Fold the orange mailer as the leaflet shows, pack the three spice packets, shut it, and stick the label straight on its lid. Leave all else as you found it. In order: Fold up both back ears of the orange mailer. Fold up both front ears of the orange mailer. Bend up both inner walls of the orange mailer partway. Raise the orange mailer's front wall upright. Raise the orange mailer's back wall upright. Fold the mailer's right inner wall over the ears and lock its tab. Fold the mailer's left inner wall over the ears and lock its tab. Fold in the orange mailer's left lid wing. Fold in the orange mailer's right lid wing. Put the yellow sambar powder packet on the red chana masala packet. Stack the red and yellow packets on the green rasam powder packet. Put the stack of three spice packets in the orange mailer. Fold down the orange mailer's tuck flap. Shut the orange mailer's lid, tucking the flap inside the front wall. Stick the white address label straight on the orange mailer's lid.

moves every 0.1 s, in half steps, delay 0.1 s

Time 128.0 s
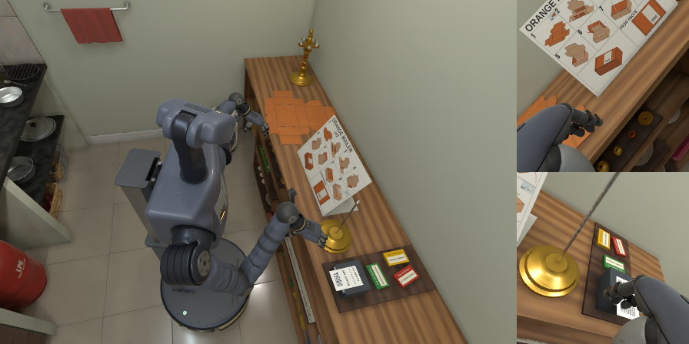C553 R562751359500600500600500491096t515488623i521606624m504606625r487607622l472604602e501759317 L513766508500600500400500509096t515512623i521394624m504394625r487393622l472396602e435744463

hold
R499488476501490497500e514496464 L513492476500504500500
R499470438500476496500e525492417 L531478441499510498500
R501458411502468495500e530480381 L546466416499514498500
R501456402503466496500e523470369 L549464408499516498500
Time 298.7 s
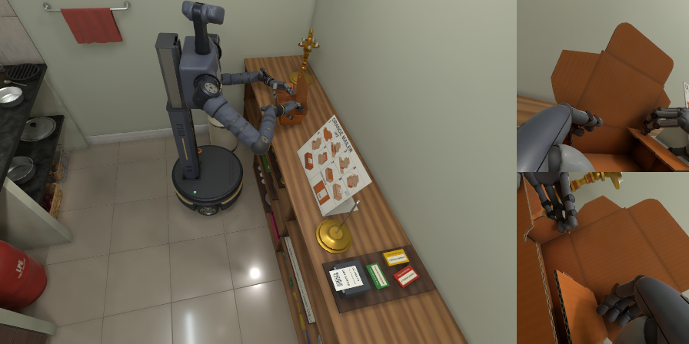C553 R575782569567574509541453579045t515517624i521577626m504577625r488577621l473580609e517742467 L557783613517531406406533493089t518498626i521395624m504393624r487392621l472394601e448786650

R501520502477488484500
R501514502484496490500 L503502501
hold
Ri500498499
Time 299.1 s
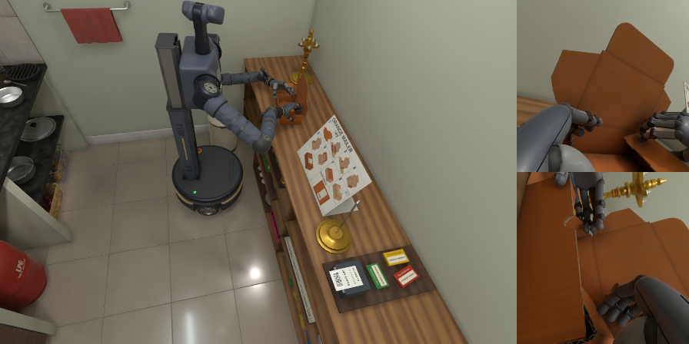C553 R575785569573568505531461587045t515517624i521577626m504577625r488577621l473580609e518741468 L557783613517531406406533493089t518498626i521395624m504393624r487392621l472394601e448786650

R502502499
hold
Ri500498500
hold
L504500498
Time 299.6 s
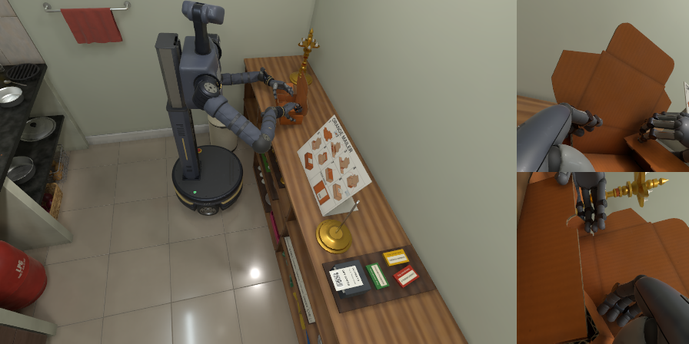C553 R575785569573569505531461587045t515517624i521577625m504577625r488577621l473580609e519741468 L557783613517531407406533493089t518498626i521395624m504393624r487392621l472394601e448786650

L506500499
hold
Lt499509498
Lt498514496
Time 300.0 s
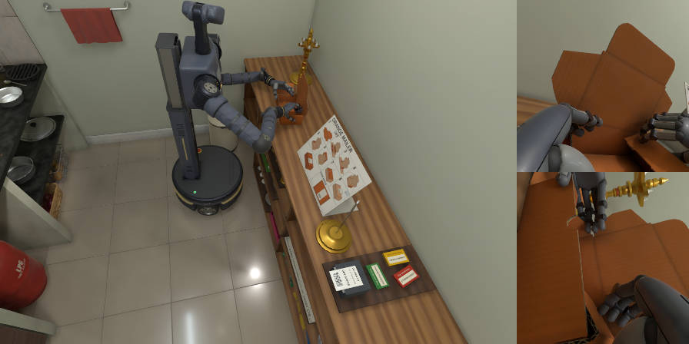C553 R575785569573569505531461587045t515517624i521577625m504577625r488577621l473580609e518741468 L558783613517531406406533493090t518499625i521395624m504393624r486392621l472394601e449786650

Lt498514496
Lt496509497
Ri500498500 Lt494500499
Ri500498500 Lt495491501
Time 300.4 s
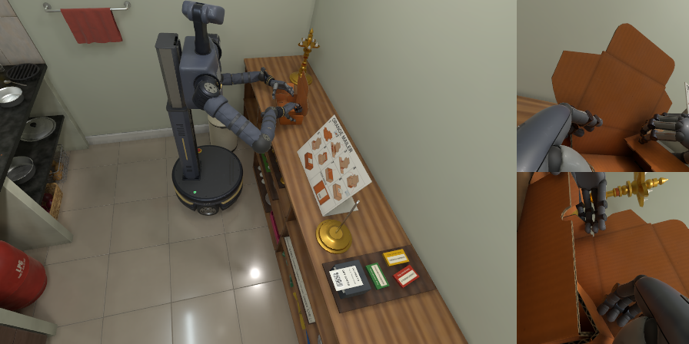C553 R575785569573569505531461587045t515517624i521577625m504577625r488577621l473580609e518741468 L558783613518531407406533493096t515514621i521395624m504393624r486392621l472394601e449786650

Ri501498501
hold
Lt503491503
Lt505485503
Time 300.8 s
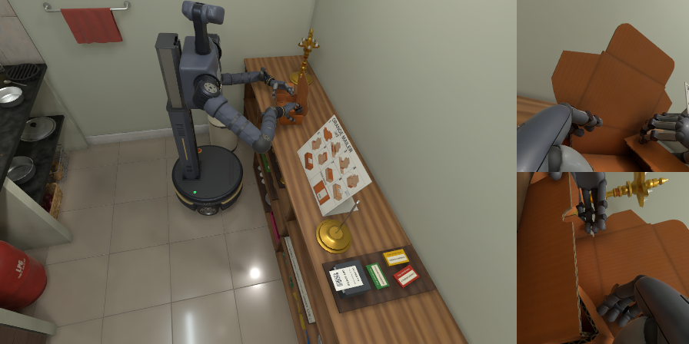C553 R575785569573569505531461587045t515517624i521576626m504577625r488577621l473580609e518741468 L558783613517531407406533493096t512507622i521395624m504393624r486392621l472394601e448786650

Lt507482503
Lt507486502
Lt506489501
Ri500498499 Lt505494500
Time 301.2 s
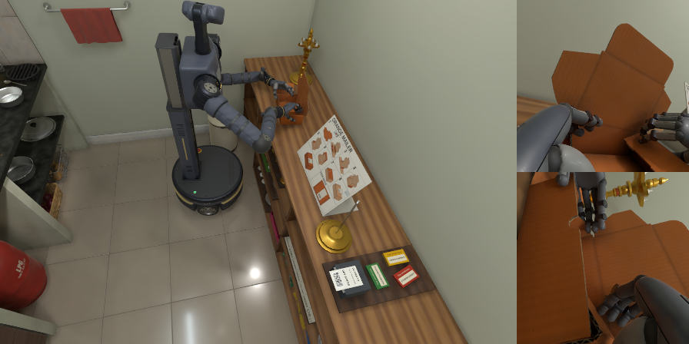C553 R575785569573569505531461587045t515517624i521577626m504577625r488577621l473580609e518741468 L558783613517531407406533493087t518496625i521395624m504393624r487392621l472394601e449786650

hold
L502500499
L502498499
hold
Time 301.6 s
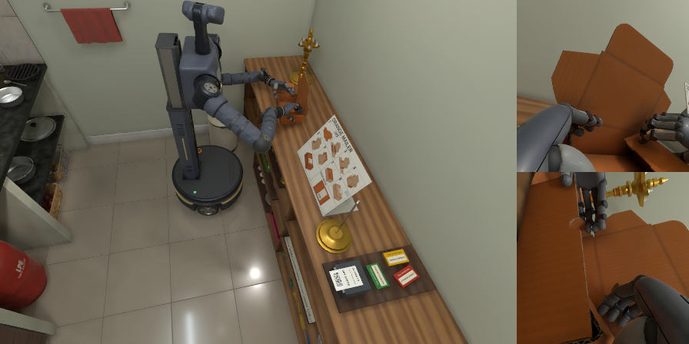C553 R575785569573569505531461587045t515517624i521577625m504577625r488577621l473580609e519741468 L558783613517531407406533493086t521495625i521395624m504393624r486392621l472394601e449786650

hold
hold
R504508500489488496500t500505500i500499500m500496500r500495500l500496500
R508516498480476494500i500499500
R511516495480470496500i500501500m500496500l500496500 Lt498509500
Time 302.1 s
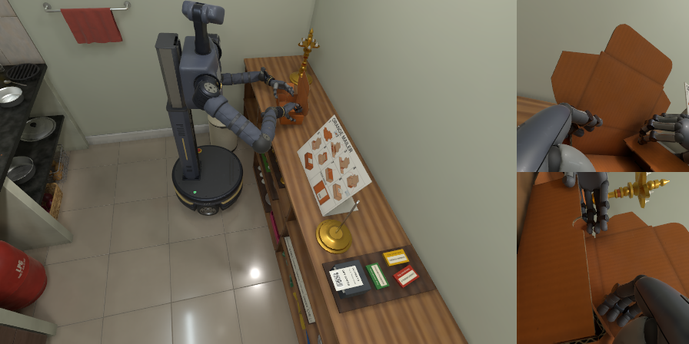C553 R576786569574567505525465590042t515519624i521577625m504575625r488575621l473578609e520739468 L558783612517531406406533493086t521495625i521395624m504393624r486392621l472394601e449786650

R510516493483468497500t500503500m500496500r500495500l500496500e511458490 Lt497512499
R508514489488470497500t500503500m500496500l500496500e509462491 Lt496510499
R508512489489474496500t500503500m500496500r500496500l500496500e505472491 Lt497502499
R506510490490482498500t500503500m500501500r500496500l500495500 Lt498495500
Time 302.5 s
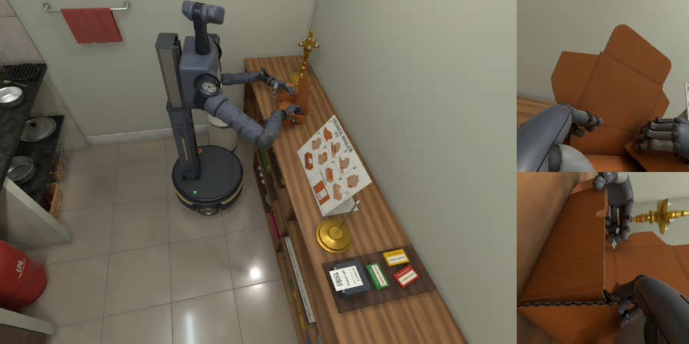C553 R578789568573566514503476597037t515523624i521578625m504572625r488569621l473573609e521731466 L558782612517531406406533493096t518507624i521395624m504393624r486393621l472394601e449786650

R505510491492490497500t500503500r500496500l500495500 Lt498494501
R504510494491496495500t500503500r500496500l500495500 Lt499493501
R501510497491498495500t500503500i500499500r500496500l500495500 Lt499493501
R500510500491500495500t500503500i501500500r499500500l500495500 Lt499494500
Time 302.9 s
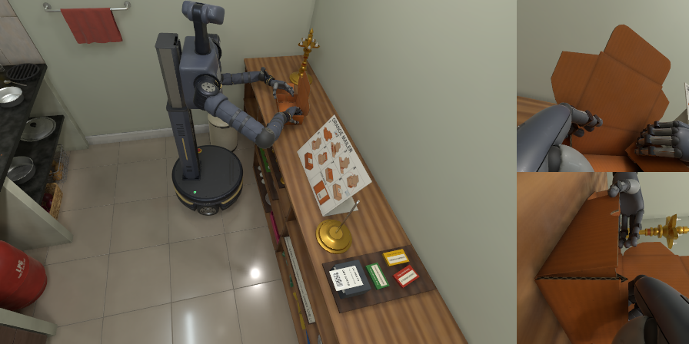C553 R578790566574565515495482598034t515527624i521578625m503573625r488566622l472567609e522729466 L558782612517531406406533493094t517503624i521395624m504393624r486393621l472394601e449786650

R500510500494502496500t500503500i501500500r500501500l500495500 Lt500495500
R501508502498502496500t500503500i501500500l500495500 Lt500495500
R500506504500500496500t500503500i499500500l500494500 Lt501497500
R501508502t500503500i499500500l500494500
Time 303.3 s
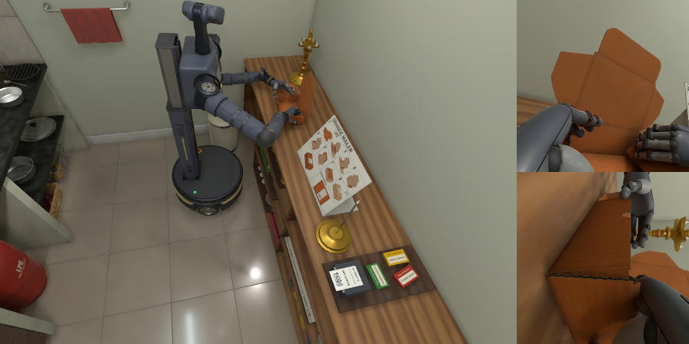C553 R578792567577563513495486599031t515530624i522579625m503573625r487567622l472561609e522730467 L558783612517531407406533493091t517500624i521395624m504393624r486393622l472394601e449786650

R501514502t500501500l500494500 Lt502497501
R501516502t501511496i500493499m501497499r500504500l500515500 Lt502496501
R500520500t503524491i500486498m501493498
Rt505534484i500481496m501490497 Lt502496500
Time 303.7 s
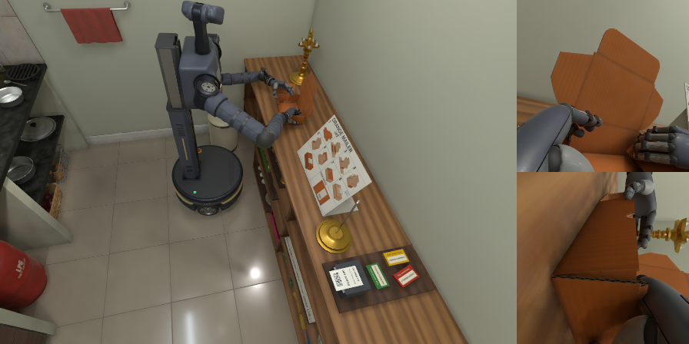C553 R578793567577563513495486599026t514532623i521575625m504571624r488570622l471567610e522731468 L557782612517531407406533493090t518499624i521395624m504393624r486394622l472394601e449786650

R500518500t505532485r500499499
Rt506532485i500486497m500492498r500495499l501498499
Rl501498500
hold
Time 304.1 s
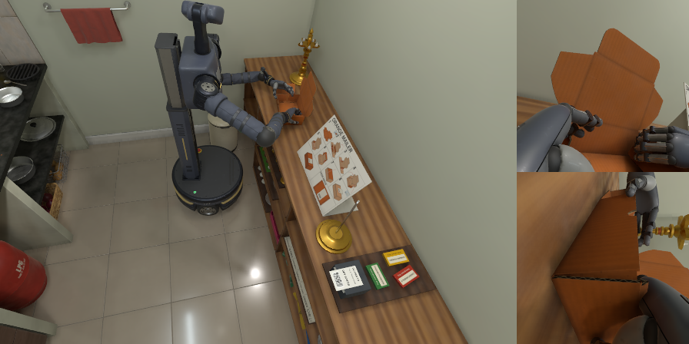C553 R578793566576564511497487599019t513535623i521570624m504568624r488568621l472571609e523730468 L557782612517531407406533493089t518498624i521395624m504393624r486394622l472394601e449786650

Rr500497500l500498500
Rr500499500 Lt500504500
Rr500501500l500499500 L503498501t500501500i500499500r499500500
Rr500503500l500501500 L503492501m500499500r500499500l500499499
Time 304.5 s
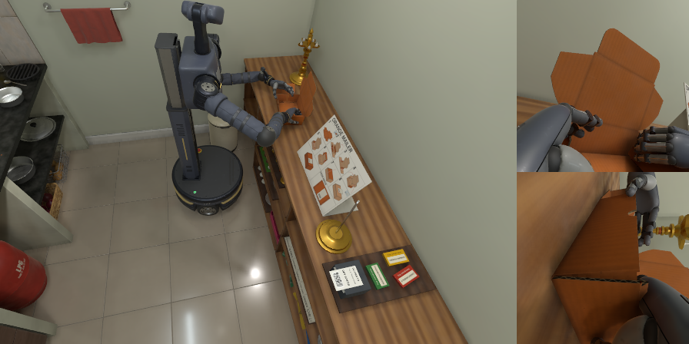C553 R578793567576565511497487599018t513535623i521570624m504568624r487566621l473569609e523730469 L557782613518531406406533493092t518500624i521395624m504393624r486394622l472394601e449786650

Rr500501500 L504490500t500501500i500498499m500497499r500497499l500498498
Rr500498500 L504492500t500502500i500496498m500496498r500495498l500496497
L507496501t500504500i500495498m500495497r500495497l500495497
L507498501t499516497i500489493m500489493r501492494l500490492
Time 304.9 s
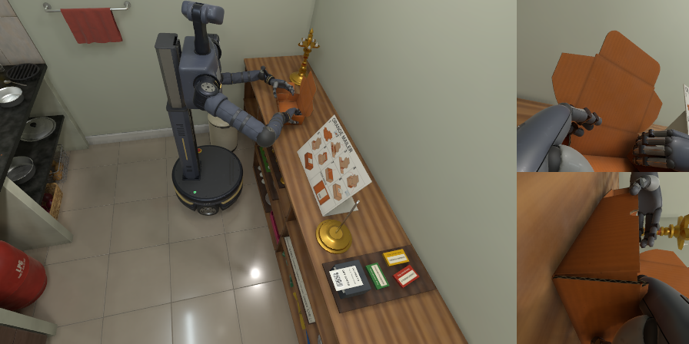C553 R578793566576564512497486599018t513536623i521570625m504568624r487566621l472570609e523730468 L558780612517531407406532493096t518503624i521391623m504389623r486390620l472390598e449786651

Rr500502500l500499500 L509500500t498522492i500488492m500489492r501489492l500491492
L509500500500502500500t497520491i500493495m500491494r501491494l500495495
L509502500t497510494i500499500m500498499l500498498
Rr500497499l500501500 L509502500t499500499i500504503m500503503r500501501l500501501
